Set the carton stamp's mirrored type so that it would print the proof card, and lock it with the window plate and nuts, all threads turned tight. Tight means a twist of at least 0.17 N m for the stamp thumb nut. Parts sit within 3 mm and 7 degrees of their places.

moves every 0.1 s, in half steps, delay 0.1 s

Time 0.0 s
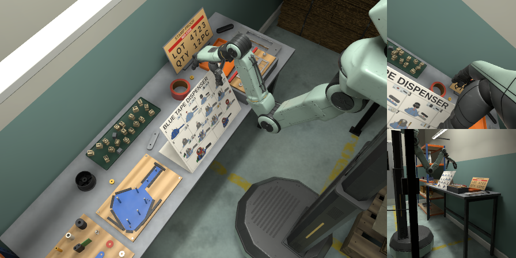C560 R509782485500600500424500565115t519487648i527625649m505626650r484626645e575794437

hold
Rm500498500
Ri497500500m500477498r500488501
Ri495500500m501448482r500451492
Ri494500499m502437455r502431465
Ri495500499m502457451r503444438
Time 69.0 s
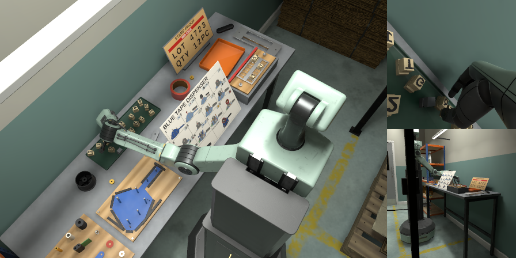C560 R401848463527589536427495568015t520532648i521580651m508552589r487549579e491797394

R500510500t500504500i501493499
R500508500
Rt500504500i500496500
Rt500501500i500499500
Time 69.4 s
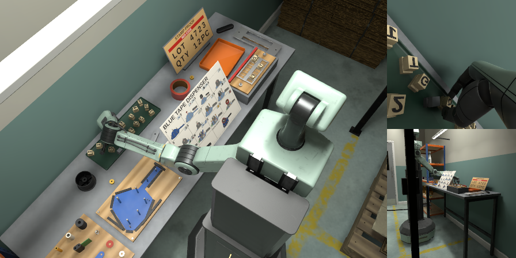C560 R401851463528589537427494568010t520535648i521575650m508552589r487549579e491797394

Rt500505499i500495499m500500498r500500499
Rt501510498i502490497m500500496r500500496
R500496500t501511497i502489496
R500474500t501513497i502487496m500500496r500500496
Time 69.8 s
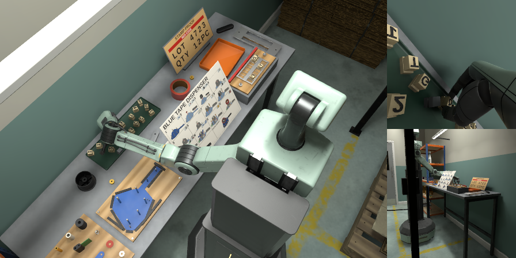C560 R401851463527589537427494568007t520536648i521573650m508552587r487549578e491797394

R502446500i501488497m500500496r500500497
R510414505m500500496r500500497
R519392508i502488496m500500496r500501497
R533384515
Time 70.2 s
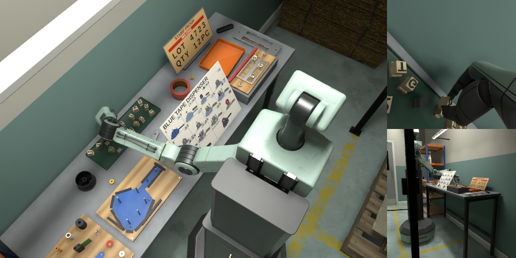C560 R402840464527589537427494568007t520537649i521573650m508553582r487549573e491798394

R550388523m500500496r500501497
R567396531
R581406537498500498500m500501497r500501497
R592416542
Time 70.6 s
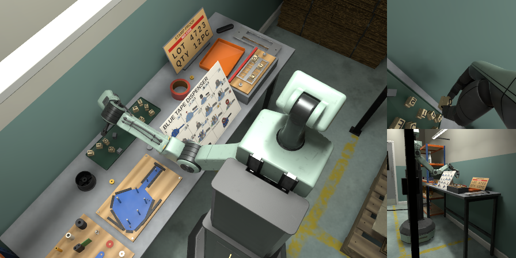C560 R412815468526589537427493568007t519537649i521572650m508553578r487550569e494799397

R598426544
R602436547500500498500
R607444549
R611452550498500498500
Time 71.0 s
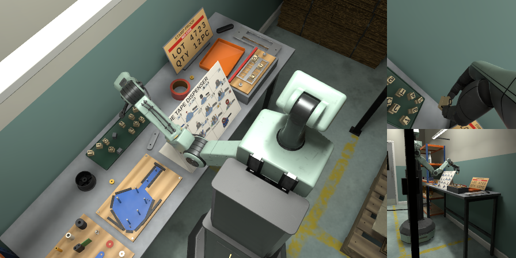C560 R433799478526589537426493567007t519537649i521572650m508554576r487551568e500801405

R613456552498498498500
R615462552
R615466552
R615470552500500498500
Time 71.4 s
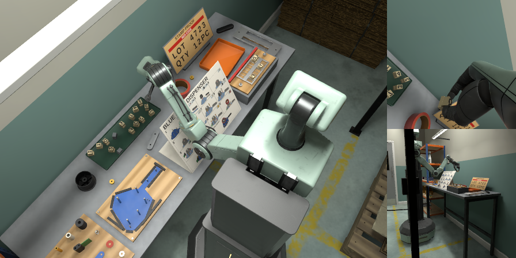C560 R454790488525589538425494566007t519537649i521572650m508554576r487551568e510803414

R617472552
R617476552498500498500
R617478552
R617480554500498500500
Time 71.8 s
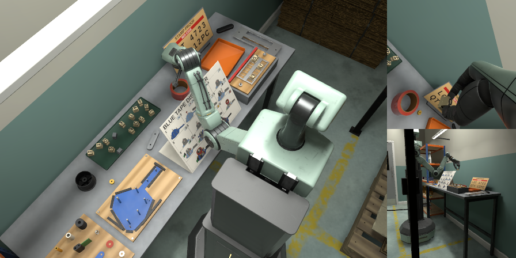C560 R483783501526589538424494565007t519537649i521572650m508554576r487551568e521803425

R617484552
R617486552
R617488552500500498500
R617490552
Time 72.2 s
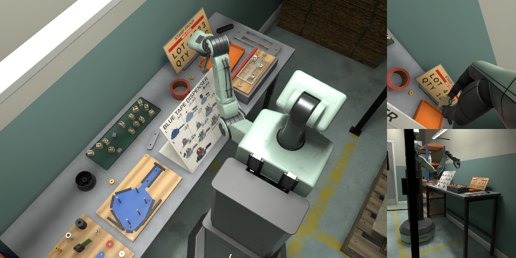C560 R509779513525589538424494564007t519537649i521572650m508554576r487551568e536801435

R617496552500498500500
R617504552
R617508552
R615516550500498500500
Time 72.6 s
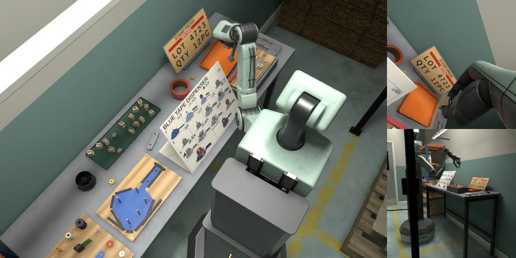C560 R535778525525589538423494563007t519537649i521572650m508554576r487551568e553799442

R613526550
R610542548
R606554545
R596572542502498498500
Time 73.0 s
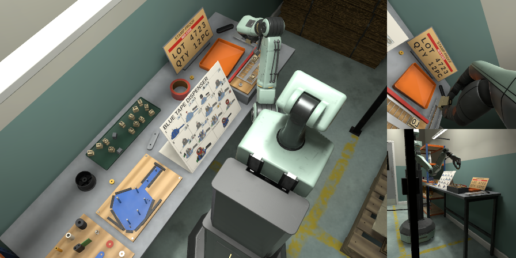C560 R557783535524589538422495562007t519537649i521572650m508554576r487551568e569797443

R583586537
R563604529
R546614521502500500500
R529618513t502513497r500501500
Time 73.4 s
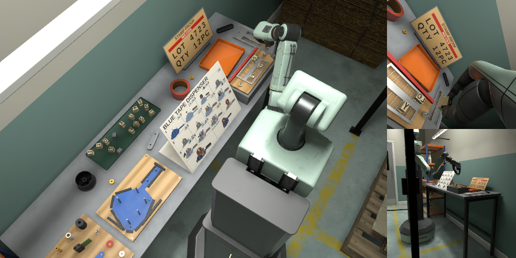C560 R579803545524589538421495562007t519537649i521572650m508554576r487551568e578800439

R515610508
R506588501
R500562498
R496532500
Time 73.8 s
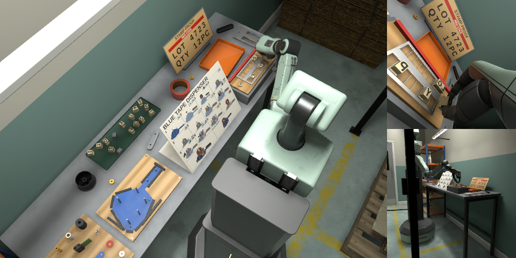C560 R584826547524589538421494562007t520537649i521573650m508554576r487552567e579807433

hold
hold
hold
hold
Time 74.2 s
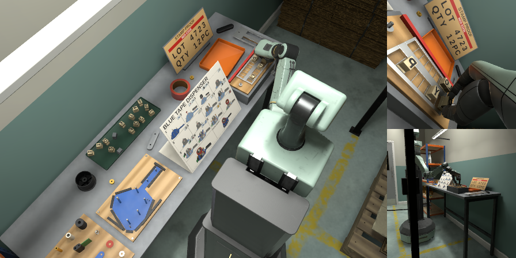C560 R583830547524589539421494562007t520537649i521573650m508554576r487552567e578808431

hold
R498504498500498500500
R498506498
R500508500
R500510500
R500510500
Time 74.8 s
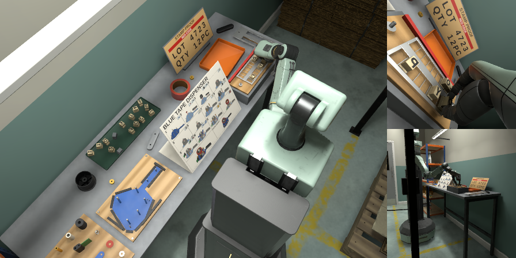C560 R583831547524589539421494561007t520537649i521572650m508554576r487552567e578808431

R500510502
R500506500
hold
R500502500
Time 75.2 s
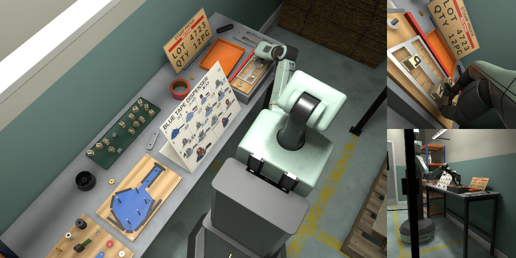C560 R583833547524589539421494561007t520537649i521572650m508554576r487552567e578809430

hold
hold
Rt501506498i501494498
Rt501500500i500499500
Rt500499500i500501500
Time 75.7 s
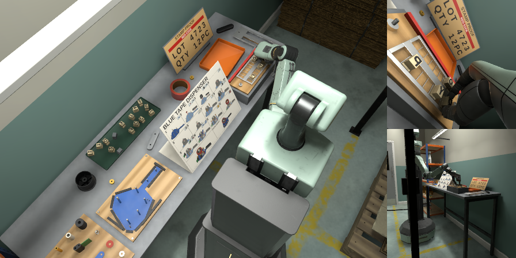C560 R583833547524589539421494561008t520537649i521573650m508554576r487552567e578809430

hold
Rt500499500i500501500
Rt500499500
Rt500496500i499503500
Rt500497500
Rt500499500m500500502r500499503
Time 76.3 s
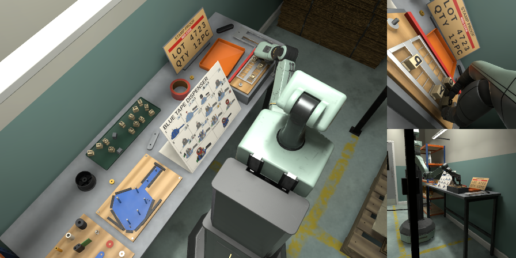C560 R583833547524589539421494561013t520532649i521576650m508554576r487552567e578809430

Ri500502500m500497505r500498507
R500496500t500501500m500499508r500497508
R500490500m500500505r500498507
R500482500m500500503r500499505
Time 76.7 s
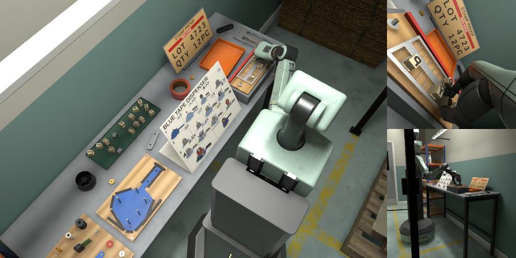C560 R583833547524589539421494561014t520532649i521579650m508552583r487549575e578809430

R500474500m500500503
R500464500t500503500i500498500m500500506r500500502
R498450500t500507499i500494499m500501504r500500499
R494428497t500502500i500499500m500501503r500500501
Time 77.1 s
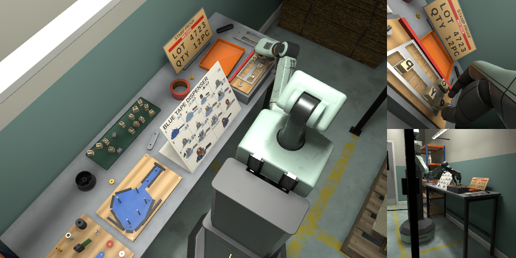C560 R583826547524589539421494561011t520534649i521578650m508552588r487548579e578807432

R486404495498502502500
R473388489498504502500r500500501
R457384484496506502500
R440392478494506503500
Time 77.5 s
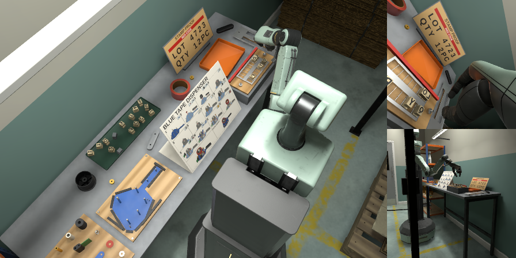C560 R579804545524589538422494563010t520536649i521577650m508553589r487548580e578802437

R422402472493508505500
R409420464491510505500
R398436459491512507500
R388450458491512507500
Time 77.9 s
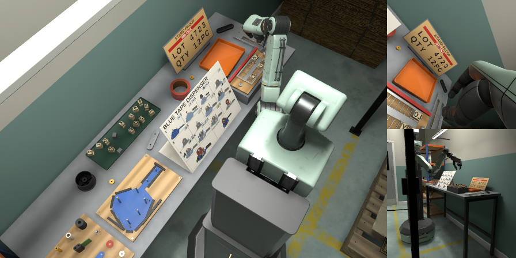C560 R561785538523592532427494568011t520535649i521577650m508553589r487548580e571796444

R384466456489512507500
R382478454489514509500
R382488454491514509500
R382496454491514509500
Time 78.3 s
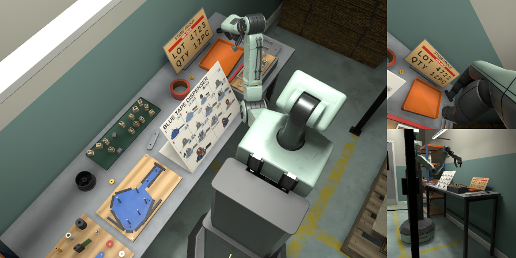C560 R536778527520595524435495576011t520535649i521577650m508553589r487548580e556794446

R382502452491512509500
R385506450493512509500
R385508450493514509500
R385508448491514509500
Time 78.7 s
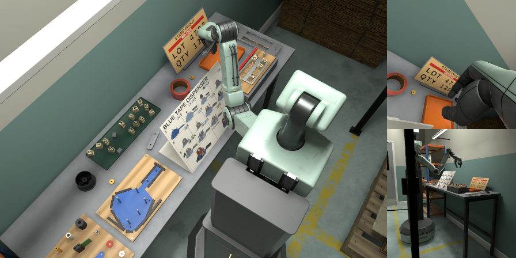C560 R510779516515597516443495582011t520535649i521577650m508553589r487548580e539795442

R387508446493512509500
R389508444493512509500
R390508440493512509500
R390508438495512512500
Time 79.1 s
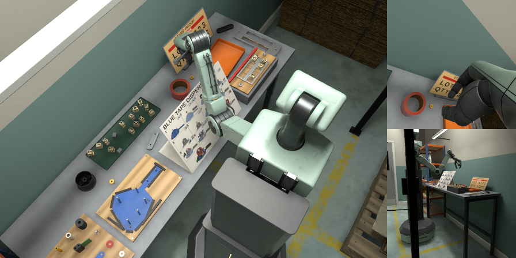C560 R484781503510599509452497588011t520535649i521577650m508553589r487548580e524796434

R392508438495514512500
R392508438495514510500
R392508436495512510500
R394508435495512512500
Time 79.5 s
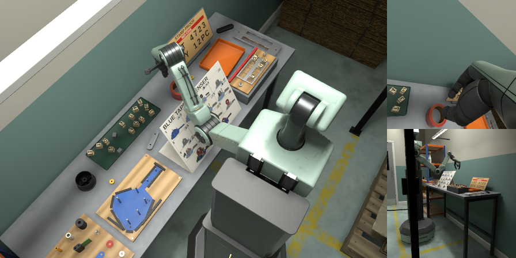C560 R460782489503600504462497593011t520535649i521577650m508553589r487548580e510795425

R394508433495512512500
R394508433495514512500
R397508431497514512500
R397508431497512512500
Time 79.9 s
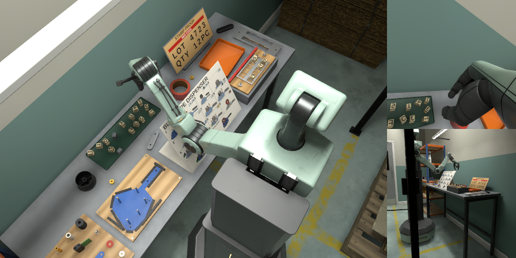C560 R436784474495600500473498596011t520535649i521577650m508553589r487548580e498793414

R397510431497512512500
R399518431497512514500
R403532432497512514500
R408550434499512512500
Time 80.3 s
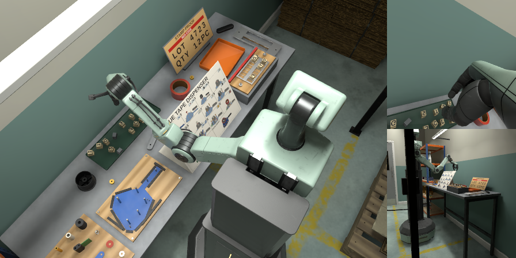C560 R415787460487599499481499598011t520535649i521577650m508553589r487548580e489790403

R414568441499510510500
R425584448499508510500
R440600458499508510500
R455612467499506508500
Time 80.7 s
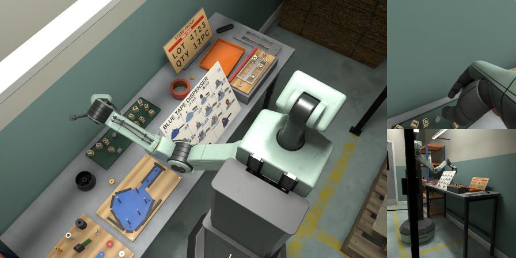C560 R394804445480598499490499599011t520535649i521577650m508553589r487548580e485790393

R466620476499504506500
R477620486
R487618491500502502500
R494602495
